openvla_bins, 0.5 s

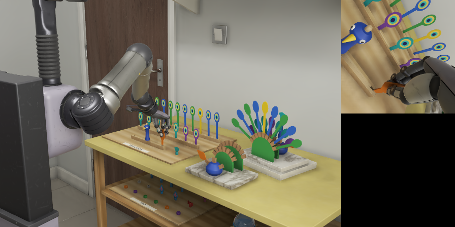R -34 86 1856, 14 98 12, 72 -19 67, 0, tips 13 36 104, 21 45 105, 6 45 105, -9 34 52. Base. Camera 660, -1 -96 -27

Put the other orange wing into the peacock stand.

171 103 64 161 123 152 0 128 128 128 128 128 128 128 128 128 128 129 125 128 128 128
